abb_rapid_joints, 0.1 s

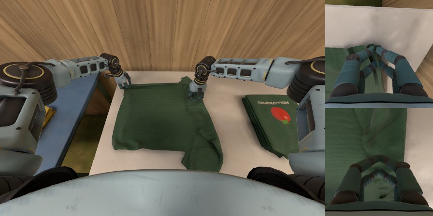R joints 96 36 -117 86 -83 67 -41, 522 -187 51, 1 0 -100, -1 -100 0, 0, tips 19 -4 130, 19 6 131, -19 5 129, -19 -5 128. L joints 90 29 -119 57 -73 53 23, 638 236 31, 21 -9 -97, 98 -1 21, 0, tips 19 0 129, 19 -12 133, -19 -7 132, -19 4 131. Torso joints 688. Base. Head 0 58. Camera 124 0 574, 53 0 -85, 0 -100 0
T_ROB_R: MoveAbsJ [96.3,35.7,-117.3,86.1,-83.3,66.6,-41.3], vmax, fine, tool0;
T_ROB_R: g_MoveTo 0.0;
T_ROB_R: Set_thumb [18.8,-4.0,130.3];
T_ROB_R: Set_index [18.6,6.0,131.4];
T_ROB_R: Set_middle [-18.6,5.3,128.5];
T_ROB_R: Set_ring [-18.6,-5.2,128.5];
T_ROB_L: MoveAbsJ [90.0,29.1,-118.7,56.9,-73.5,53.0,23.3], vmax, fine, tool0;
T_ROB_L: g_MoveTo 0.0;
T_ROB_L: Set_thumb [19.2,-0.3,129.4];
T_ROB_L: Set_index [18.6,-12.2,133.2];
T_ROB_L: Set_middle [-18.6,-6.8,131.9];
T_ROB_L: Set_ring [-18.6,4.5,130.7];
Set_torso [688.3];
Set_base [0.0,0.0,0.0];
Set_head [0.1,58.0];

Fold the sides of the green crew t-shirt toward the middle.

T_ROB_R: MoveAbsJ [95.7,34.2,-116.7,83.1,-82.1,67.5,-43.0], vmax, fine, tool0;
T_ROB_R: Set_thumb [18.8,-13.0,129.3];
T_ROB_R: Set_index [18.6,8.9,128.4];
T_ROB_R: Set_middle [-18.6,13.3,128.5];
T_ROB_R: Set_ring [-18.6,-13.2,128.5];
T_ROB_L: MoveAbsJ [89.9,29.2,-118.7,56.9,-73.5,52.9,23.3], vmax, fine, tool0;
T_ROB_L: Set_thumb [18.5,-26.9,110.0];
T_ROB_L: Set_index [18.6,35.1,95.1];
T_ROB_L: Set_middle [-18.6,35.8,95.6];
T_ROB_L: Set_ring [-18.6,-35.4,95.6];
Set_head [0.0,57.9];
